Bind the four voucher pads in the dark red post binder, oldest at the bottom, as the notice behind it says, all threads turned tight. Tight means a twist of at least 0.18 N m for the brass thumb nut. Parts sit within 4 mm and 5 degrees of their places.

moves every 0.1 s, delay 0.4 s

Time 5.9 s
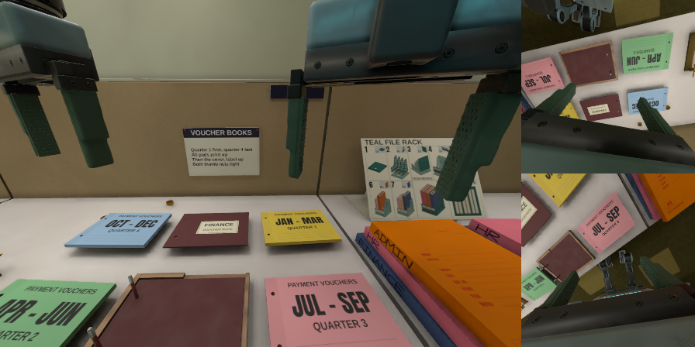C521 R524518284499600500591501460110e577499241 L444516298500600500408500539110e387488254 E523520

hold
B498501505
B494503517
B489507532
B483510547
B478512559
B476513566
B475513569
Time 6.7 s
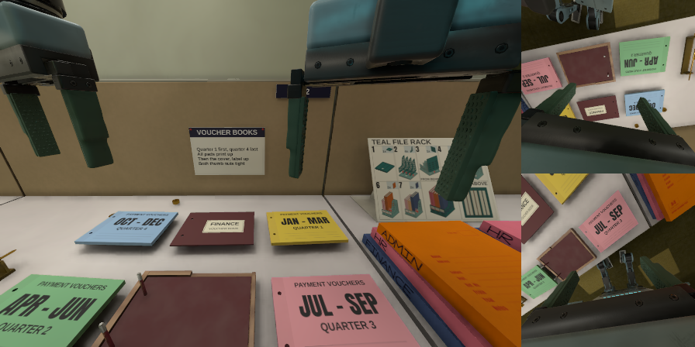C521 R524518284499600500591501460110e578499240 L443516298499600499408500539110e388488255 E523520

B476512567
B478511561
B482510551
B486508538
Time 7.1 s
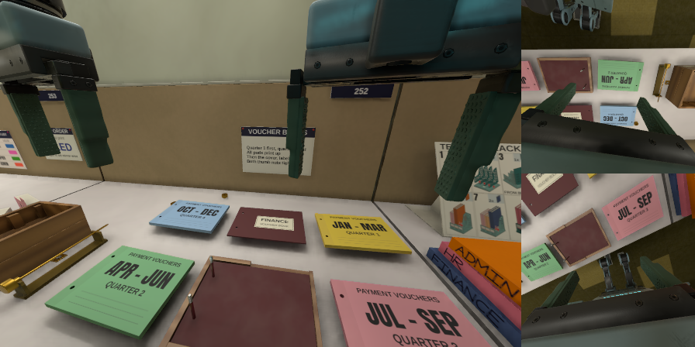C521 R524518284499600500591501460110e580499239 L443516298500600500408500539110e390488257 E523520

B492505524
hold
hold
B500500500
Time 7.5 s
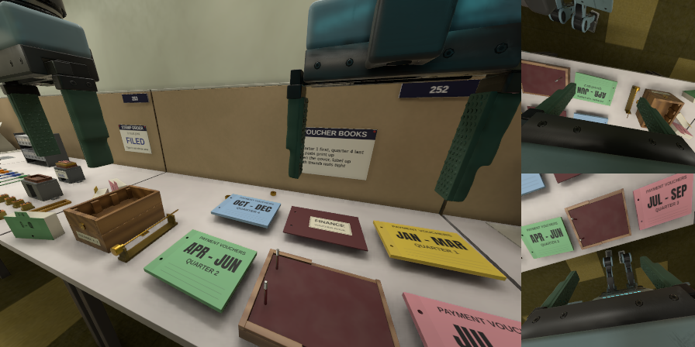C521 R524518284500600500591500460110e579499240 L444516298500600500408500539110e389488256 E523520

hold
R498500499
Re502497500 L500501500e498496500
R501501501e503495500 Le497494500
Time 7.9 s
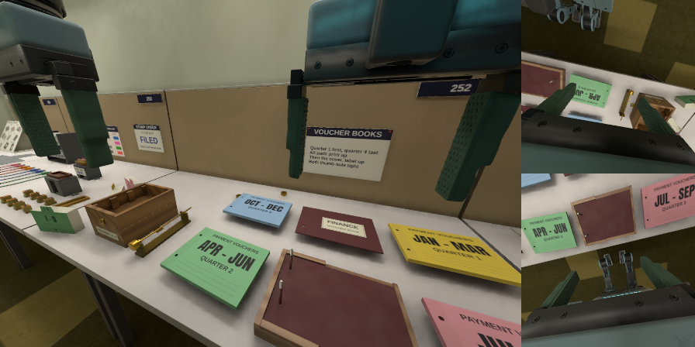C521 R524518284499600500591501460110e577499241 L444516298500600500408500539110e386488253 E523520

Re504494500 Le496492500
Re504495500 Le496492500
R500501500e504493499 Le496490500
Re505492499 Le496489500
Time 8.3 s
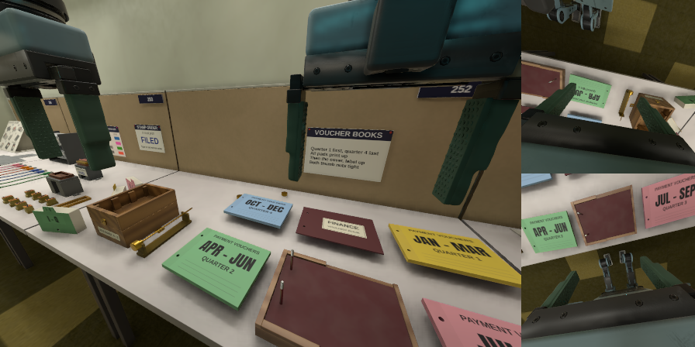C521 R524520284499600500591501460110e577500241 L444518298500600500408500539110e387489254 E523520

Re505491500 Le495487500
Re505490500 Le495487501
Re505489500 Le495486501
Re505489500 L500501501e495485501
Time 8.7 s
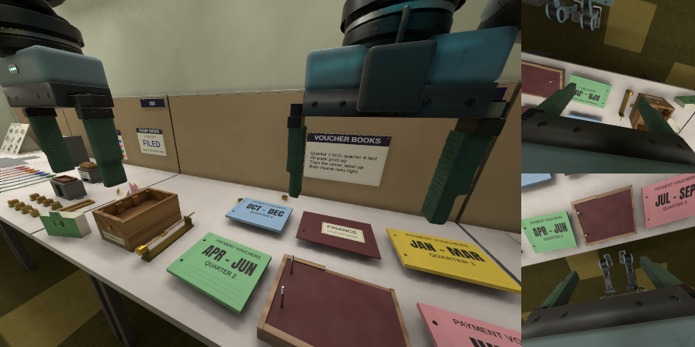C521 R524525286499600500591500460110e580502242 L444523300500600500408500539110e386490255 E523520

Re505488499 Le495484501
Re505489500 Le495485501
Re504489500 Le496485501
Re504489500 Le496485501
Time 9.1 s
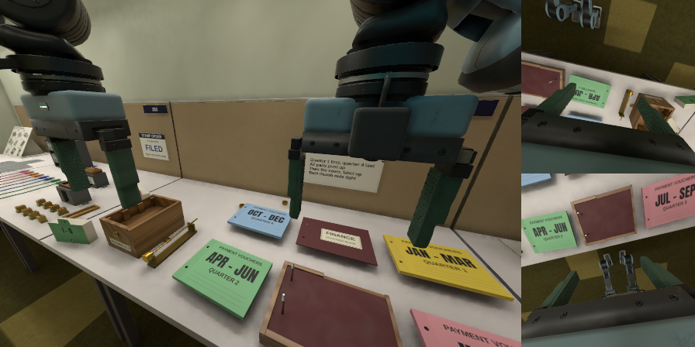C521 R525533288499600500591500460110e583506244 L445531302500600500408500539110e385492258 E523520

Re504489500 Le496485502
Re504489500 L500500500e497485502
Re503489500 Le497485502
Re503489500 Le497485502
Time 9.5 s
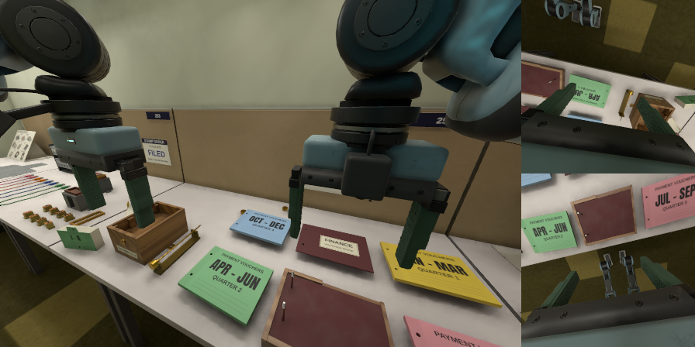C521 R527543291499600500591500460110e586511247 L446541305500600500408500539110e384496261 E523520

Re502488500 Le498484502
Re502488500 Le498484502
R500500500e502488500 Le498484503
Re502487499 Le499483503
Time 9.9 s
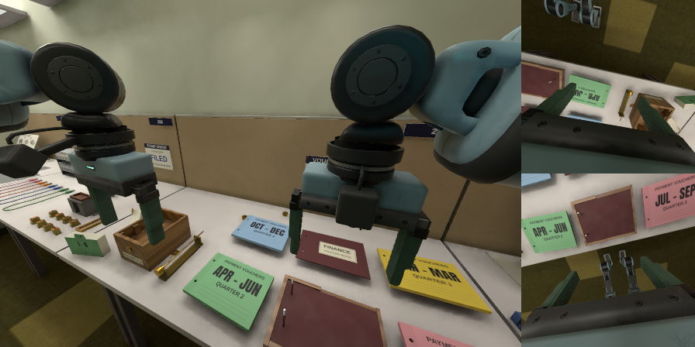C521 R528552293499600500591500460110e589516249 L447550307500600500408500539110e384498264 E523520

R500499500e501489499 L500499500e499484502
Re501491500 Le500488502
Re500493499 Le500490502
Re500494499 Le500492501
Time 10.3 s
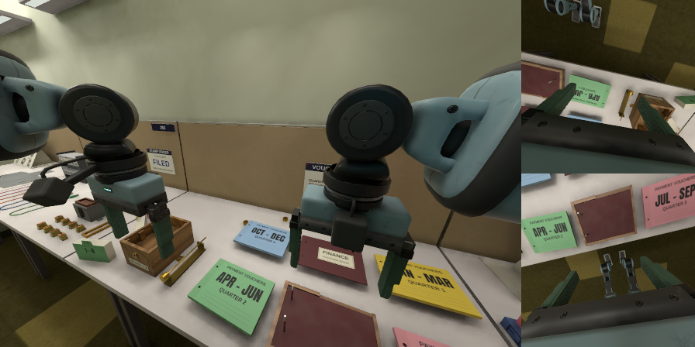C521 R529562295500600500591500460110e591520251 L448560309500600500408500539110e384500268 E523520

R500499500e500494499 L500499500e500493500
R500499500 Le500495500
hold
hold
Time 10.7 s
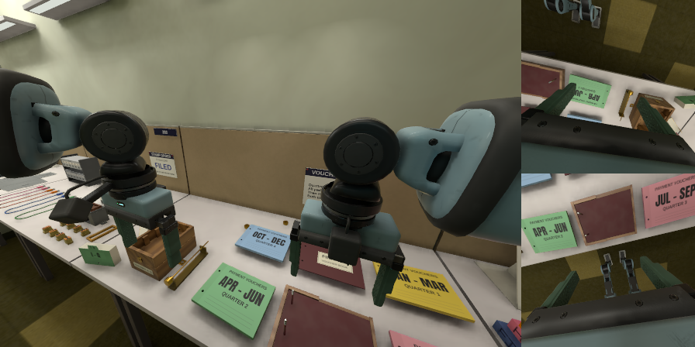C521 R529568297499600500591500460110e592522253 L449566311500600500408500539110e385501271 E523520

hold
hold
E495505
E479520
E460539
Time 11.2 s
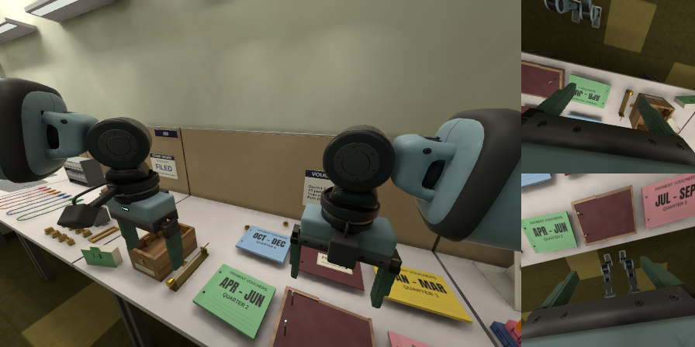C521 R530570298499600500591500460110e592522253 L450568312500600499408500539110e385501272 E523520

E453546
E465535
hold
hold
hold
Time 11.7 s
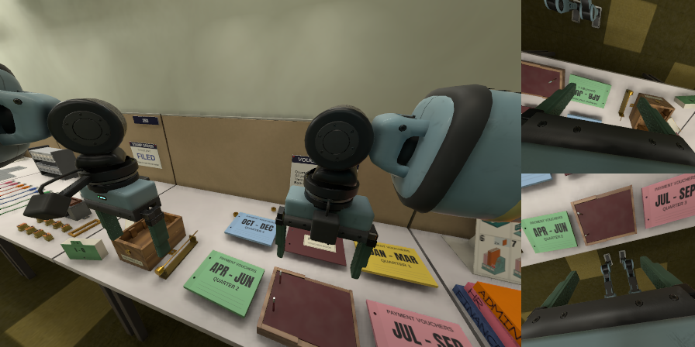C527 R522567301499600500595500469110e589520262 L441565306500600500405500530110e381498260 E517526

hold
hold
hold
hold
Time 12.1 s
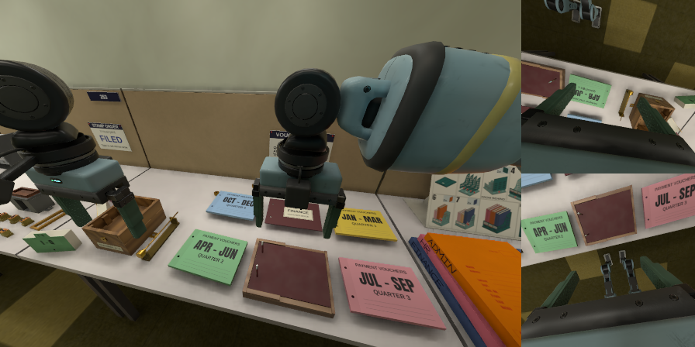C532 R515565303499600500598500478110e585517271 L433563301500600500402500521110e378495249 E512531

L499500501
L496501502501500500500
L492502503502501501500
L488504504503502502500
L484506506503503503500
L480507507504503504500
L477508508505503505500
L474509509506504506500e486514496
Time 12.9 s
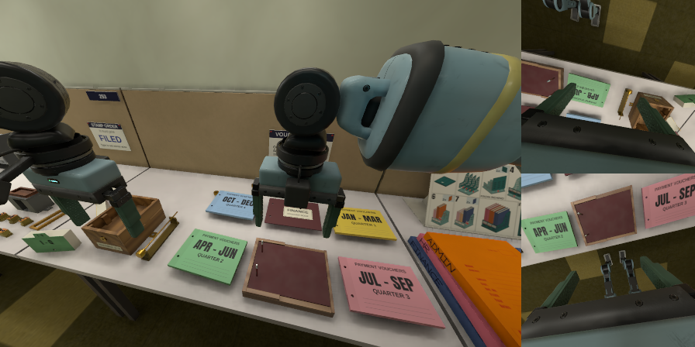C532 R515565303499600500598500478110e585517271 L432563302499600501402499521110e377496248 E512531

L473511510506505506500e485518496
L471513511506506507500e485519495
L471515511506507508500e485521495
L472515511507508509500e485523495
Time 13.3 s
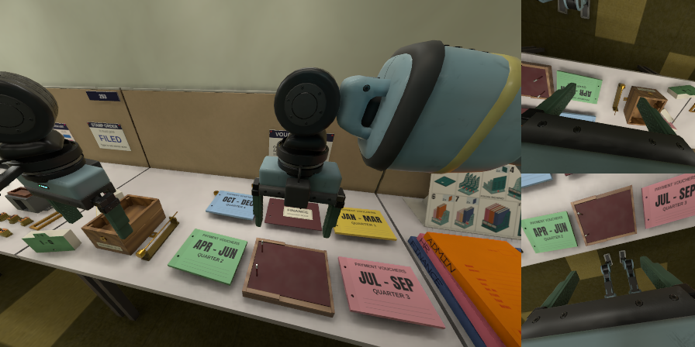C532 R515565303499600500598500478110e585517271 L423566305494600507404492526110e373500246 E512531

L473517512507508509500e486526497
L475517513508509510500e486528497
L478517514508510510500e487530498
L482516514508510510500e489531500
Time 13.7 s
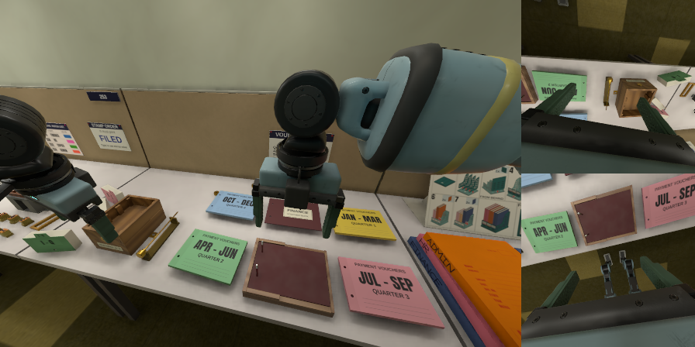C532 R515565303499600500598500478110e585517271 L413572309486598516407482532110e366509245 E512531

L486516515508511511500e490533502
L491515516508512512500e492534505
L496514517509512512500e495533507
L502512518510513512500e497533508
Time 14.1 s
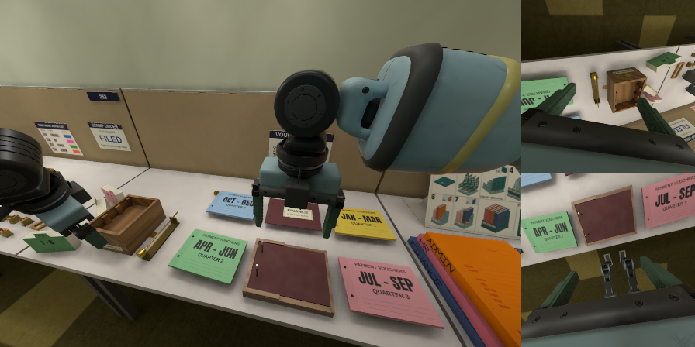C532 R515565303499600500598500478110e585517271 L400580315475592531417463542110e360522243 E512531

L508509519510513512500e499536512
L514506519510513511500e500535514
L520506521511514510500e502533515
L527511522511516508500e506533515
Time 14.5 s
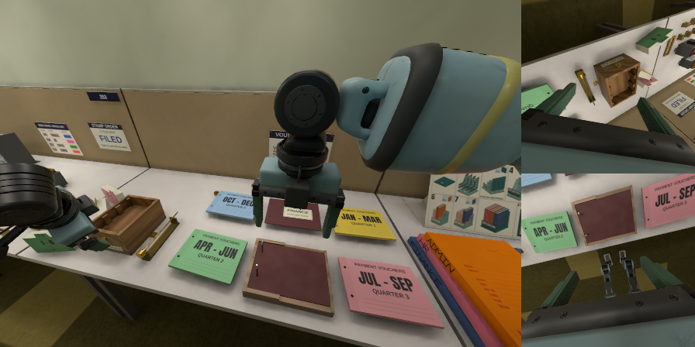C532 R515565303499600500598500478110e585517271 L396587322467582547433445550110e357537245 E512531

L535512523511518506500
L540517521509518506500
L544515519509518506500
L545513514510518505500e514529514
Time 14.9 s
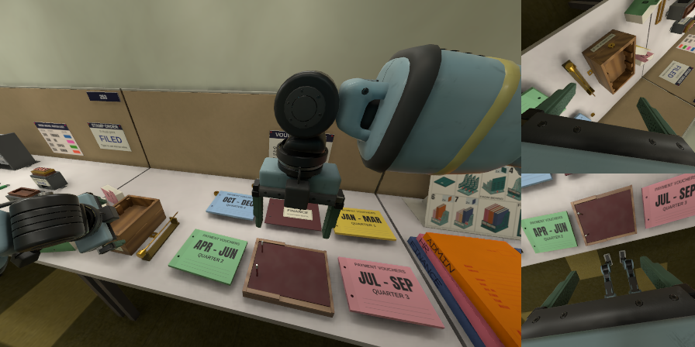C532 R515565303500600500598500478110e585517271 L402591331467568566455428552110e357552251 E512531

L545510510510518505500e513524511
L545507507510516505500e514524512
L544505504510515504500e515525510
L541501504510514503500e514522508
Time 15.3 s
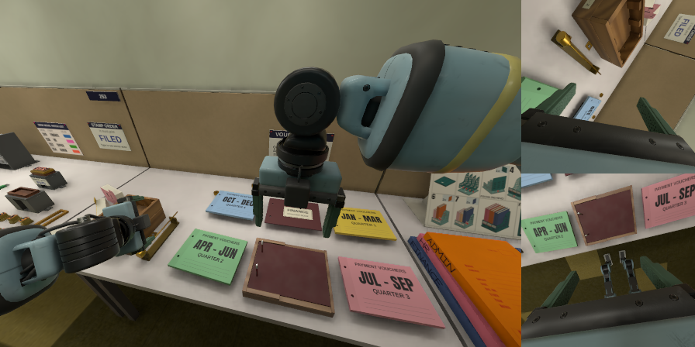C532 R515565303500600500598500478110e585517271 L419596340481554582476417550110e362568258 E512531

L537499503509512503500
L533496502509511502500
L530494501509510501500
L524495500507508500500
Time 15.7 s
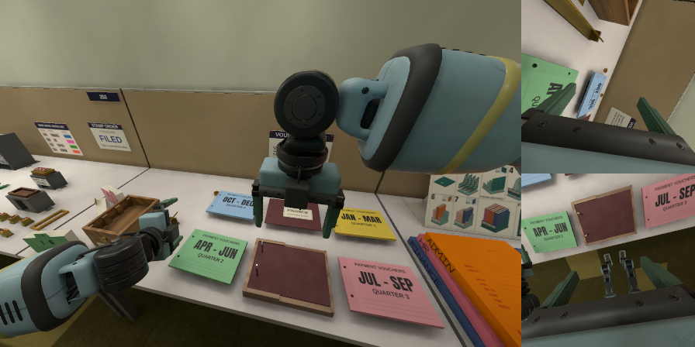C532 R515565303500600500598500478110e585517271 L439600344500540592494409540110e368580263 E512531

L518496500505505500500
L513497500504504500500
L509498500503503500500
L504499500
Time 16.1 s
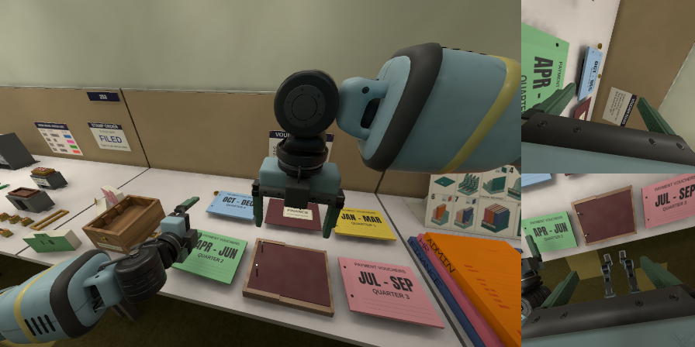C532 R515565303500600500598500478110e585517271 L454599344515527595503404527110e374587266 E512531

hold
L500500500
hold
R500500500500500500470
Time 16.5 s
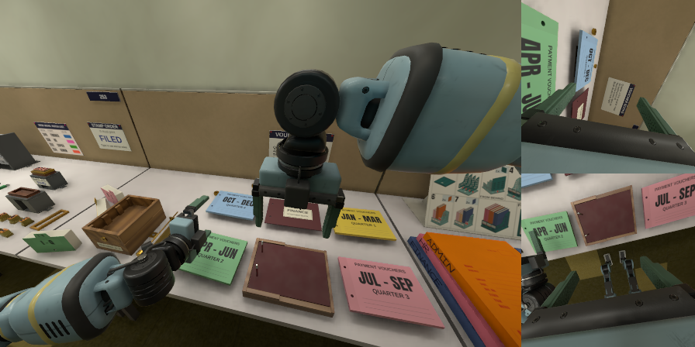C532 R515565303500600500598500478110e585517271 L461597344521521595504402521110e376590267 E512531

R502501501500499499500
R505503502501497498500
R510506505503495496500
R517509508505493494500
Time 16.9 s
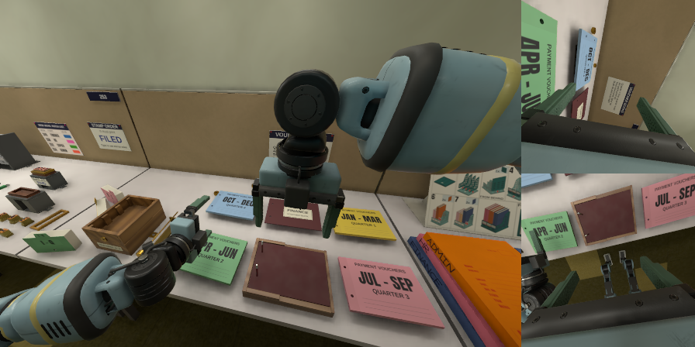C532 R515565303500600500598500478110e585517271 L461597344521521595504402520110e376590267 E512531

R523513510505490492500
R527515512506487491500
R528516513507486490500
R528516513508487489500
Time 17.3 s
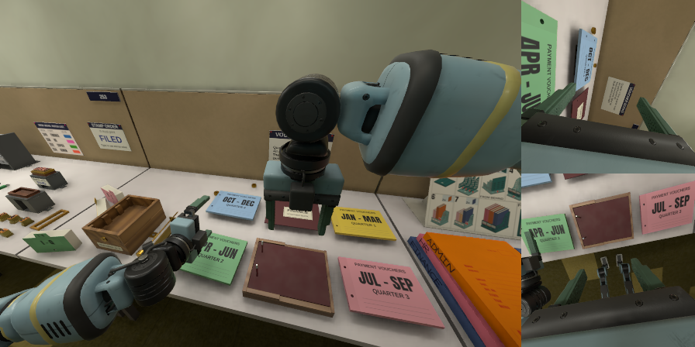C532 R518567304504600503599497484080e586518271 L461597344521521595504402521110e376590267 E512531

R528515513507487489500
R528515514507486489500
R529516514507486489500e514502494
R528515514507487490500e514501493
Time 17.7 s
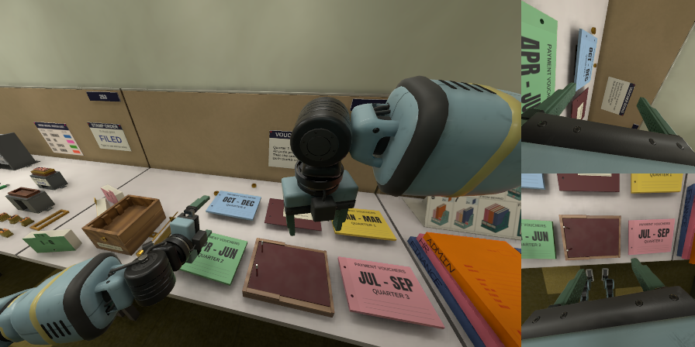C532 R530574310516598515599483502080e591519270 L461597344521521595504402521110e376590267 E512531

R527514514508487490500
R527515513508487489500
R527515513507486489500
R528515514507486490500
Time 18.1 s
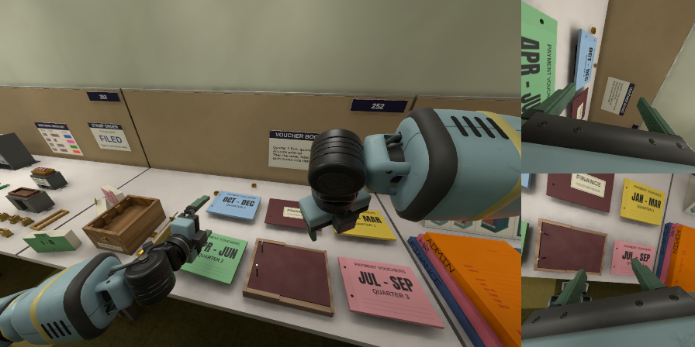C532 R543581316528591529592466519080e596521268 L461597345521521595504402520110e376590267 E512531

R528515514507487490500
R526514513507487490500
R526514513508486489500e516506490
R526515514508486489500e515506490
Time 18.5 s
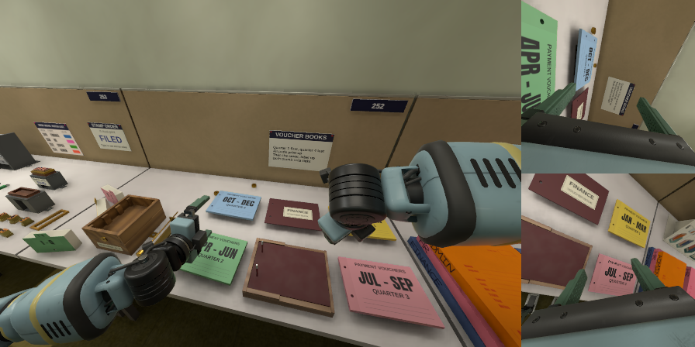C532 R555587322534582546580449533080e603523264 L461597344521521595504402521110e376590267 E512531

R525514514507487490500
R526514513507487490500
R526514513508486490500
R526515513507486489500e521521486
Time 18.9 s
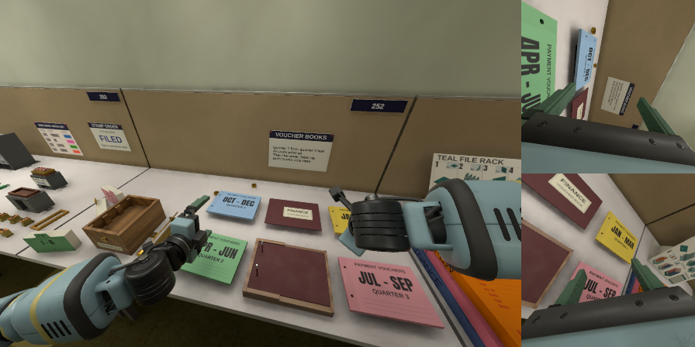C532 R567594328535571562562433541080e611527260 L461597345521521595504402520110e376590267 E512531

R525514514507486489500e523530482
R525513514508487490500e523530480
R526514514508487490500e518525481
R523514514508487490500e515524482
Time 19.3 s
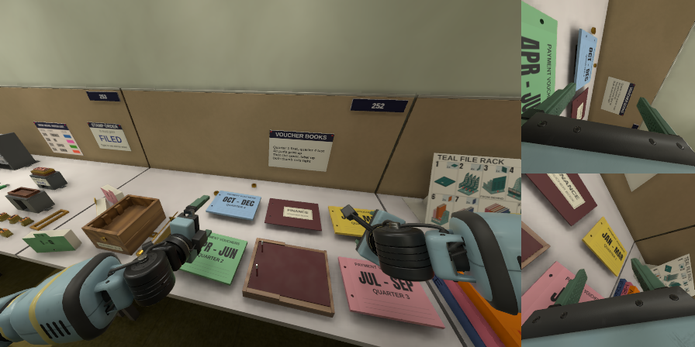C532 R578600333531558576542421544080e618532255 L461597344521521595504402521110e376590267 E512531

R520519514506489491500e510524488
R517524516504491494500
R512523518503494496500
R507524517502497498500
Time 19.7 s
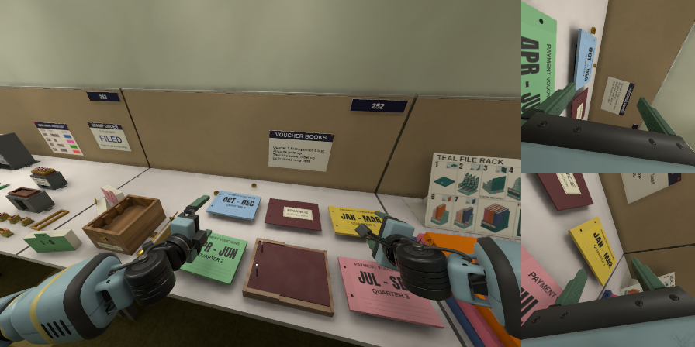C532 R588606339524547585522412542080e627544248 L461597345521521595504402520110e376590267 E512531

R503521514
R502514509
R501507505
R501503502
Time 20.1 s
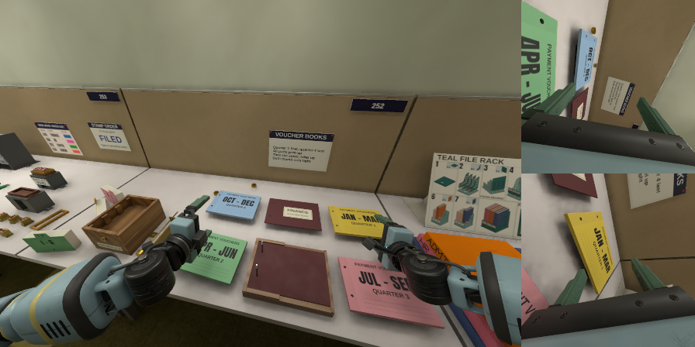C532 R596616347515538591506408538080e629553245 L461597344521521595504402521110e376590267 E512531

hold
hold
hold
R500502502
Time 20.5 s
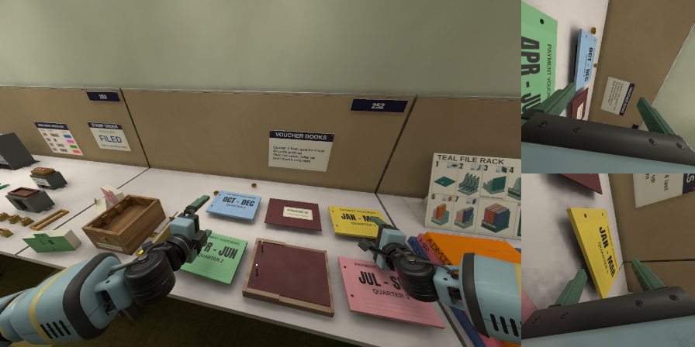C532 R597622350515538591506407537080e626558248 L461597344521521595504402521110e376590267 E512531

R501504504
R501507507
R502509510
R502509512e491504510
R502509512
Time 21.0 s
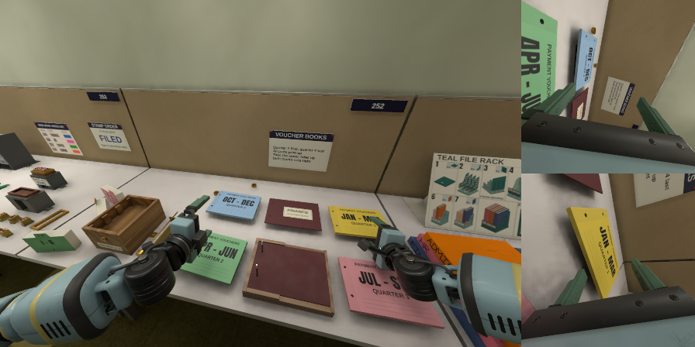C532 R597623351515538591506407537080e626558249 L461597344521521595504402521110e376590267 E512531

R502506512
R502505511
R501502508
R501502505
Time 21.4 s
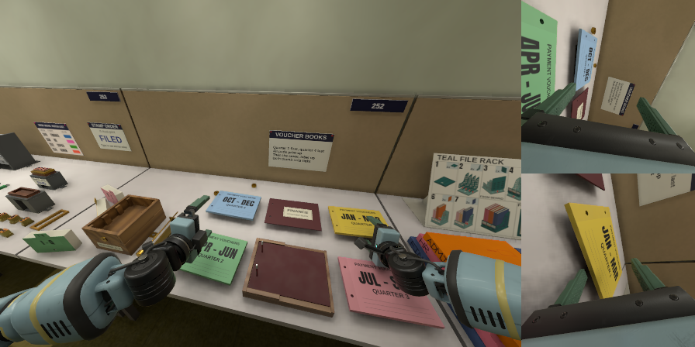C532 R598626355515538591506407537080e623560251 L461597345521521595504402520110e376590267 E512531

hold
hold
hold
R500499500500500500460 L499504495500500500460
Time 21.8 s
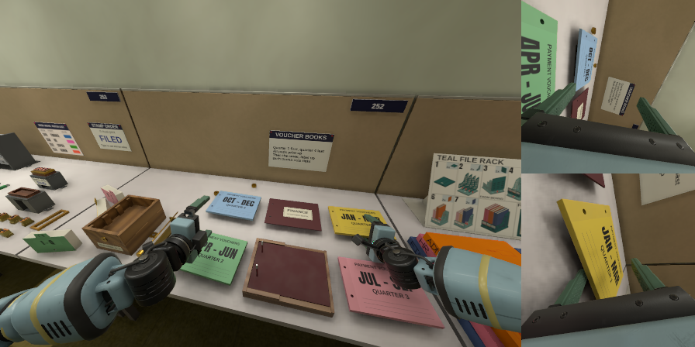C532 R598628359515538591506407537080e621562254 L461597345521521595504402521110e376590267 E512531

R500499500500500500460 L497508490500501500460
R500498499500500500460 L495515482500502500460
R500496498500500500460 L493521475500502500460
R499495498500500500460 L492527468500502500470
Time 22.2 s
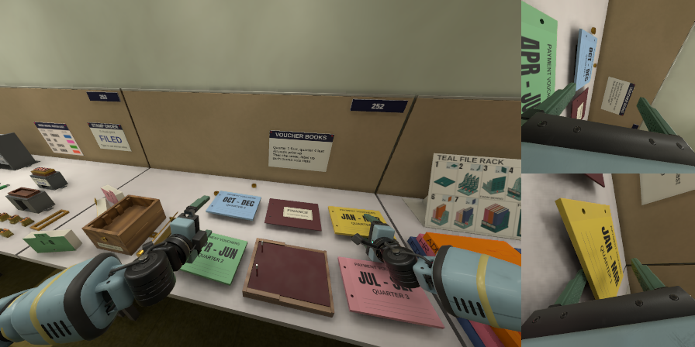C532 R599628360515538591506407537080e620562255 L461598344521521595504402520110e376590267 E512531

R499496499500500500466 L491532464501502500500
R500496499 L491535464501503500500
R500496498 L491535467500503500500
R499496496501500499500 L493531475
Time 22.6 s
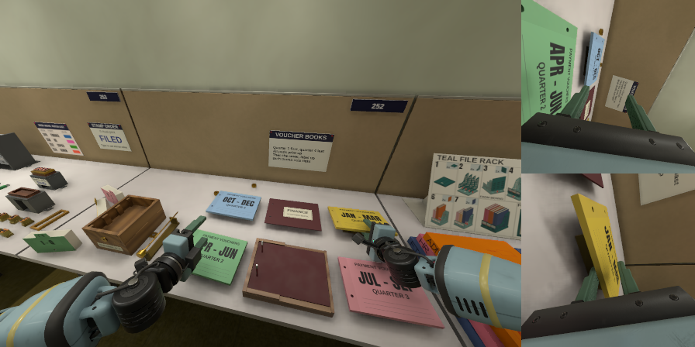C532 R599627359515538591506407537027e621562254 L459605335524521595505402520059e373590261 E512531

R498493496504501499500 L496527482500501500500
R498489497507501499500 L498520489
R497487497510501498500 L499513494
R497486495513502497500e500509498 L499506498
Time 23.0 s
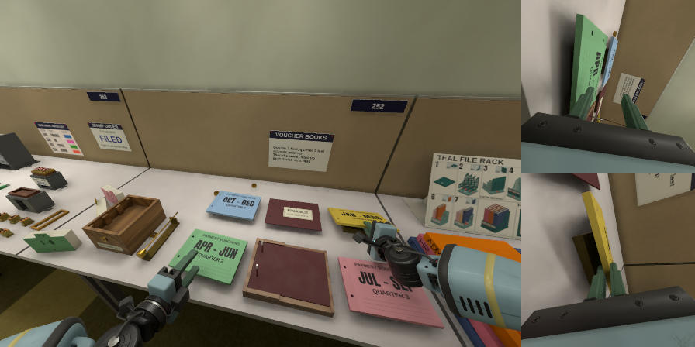C532 R598625359515537592507407536009e622561254 L455618322527520594505402520050e367590251 E512531

R495486493515502497500e499510499
R491487490514502498500
R487489484512501498500 L500500500
R482491477509501498500
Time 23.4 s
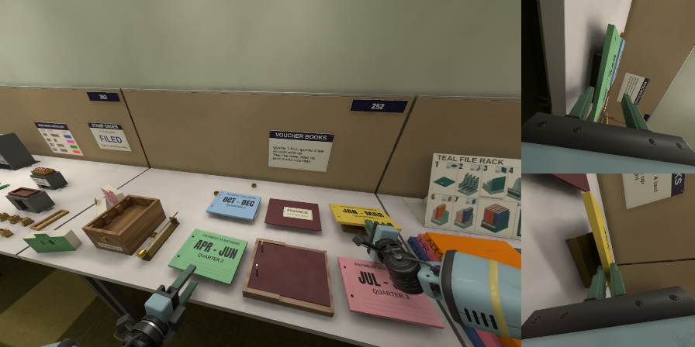C532 R597621357518526595504403525009e623563252 L454628316528520594505402520050e367592246 E512531

R476495471506501499500
R471497466e500506498
R468498462502500499500e499505499
R467499460e498508500
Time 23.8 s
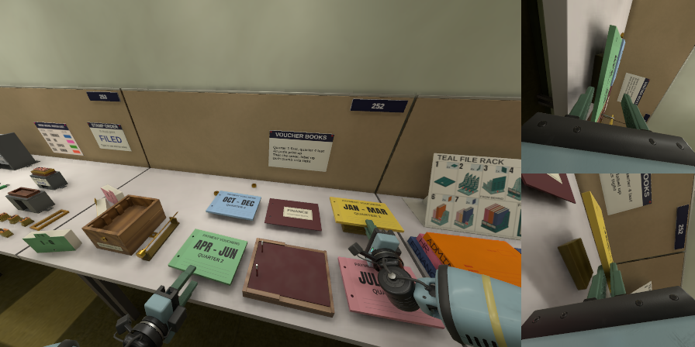C532 R593615351521506598501400506009e623567251 L453628316528520594505402520050e367592246 E512531

R467500461501500500500e495512501
R467500461501500500500e492514504
R465499463e488515507
R462500469e483520510
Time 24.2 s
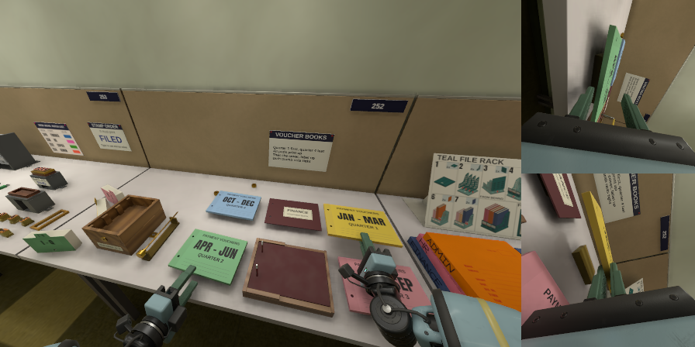C532 R579614336521502598500400502009e623570249 L454628316528520594505402520050e367592246 E512531

R459499475501500500500e478528508
R455500482e473536506
R452500489e468541503
R451501493e464544499
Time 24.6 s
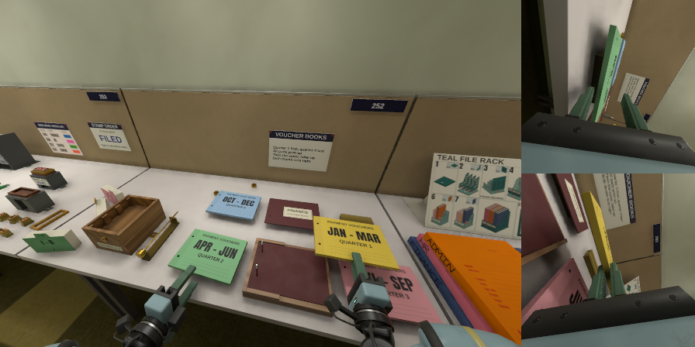C532 R565614319522501598500400501009e620575250 L453628316528520594506402520050e367592246 E512531

R452501495e462542495
R457502496e463537493
R463502496e466532491
R471503497e472526490
